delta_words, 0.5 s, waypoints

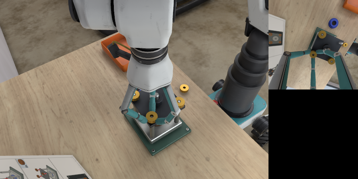R 6 465 280, 0 100 0, 91 0 41, 22, tips 0 -17 199, 15 9 199, -16 8 199. Camera 594, -6 79 61, 100 8 0

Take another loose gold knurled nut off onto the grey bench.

R up 1 away 1 ccw 73 close 15t500513496i485491494m516492494
